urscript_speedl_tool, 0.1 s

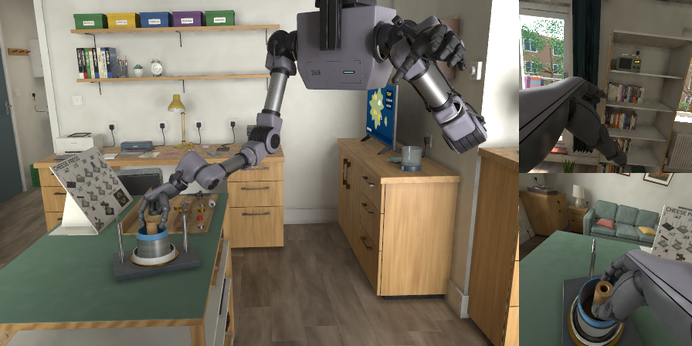R -344 472 1284, -13 91 -39, -97 -2 26, 43, tips 15 18 124, 23 76 126, 5 76 125, -11 40 66, -27 38 59. L 292 9 839, -60 59 -54, -34 42 84, 96, tips 15 12 123, 26 -105 124, 5 -106 125, -16 -106 122, -40 -102 103. Base. Camera 607, -1 24 97, 100 2 0

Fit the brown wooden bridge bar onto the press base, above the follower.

speedl(in_tool([-0.029, 0.017, -0.105, -0.14, -0.03, -0.11]), a=5) # right
rq_move(140) # right
set_thumb([0.000, 0.000, 0.000]) # right
set_index([0.000, 0.000, 0.000]) # right
set_middle([0.000, 0.000, 0.000]) # right
set_ring([0.000, 0.000, 0.000]) # right
set_little([0.000, 0.000, 0.000]) # right
speedl(in_tool([0.000, 0.000, 0.000, 0.00, 0.00, 0.00]), a=5) # left
rq_move(0) # left
set_thumb([0.000, 0.000, 0.000]) # left
set_index([0.000, 0.000, 0.000]) # left
set_middle([0.000, 0.000, 0.000]) # left
set_ring([0.000, 0.000, 0.000]) # left
set_little([0.000, 0.000, 0.000]) # left
set_base([0.000, 0.000, 0.00])
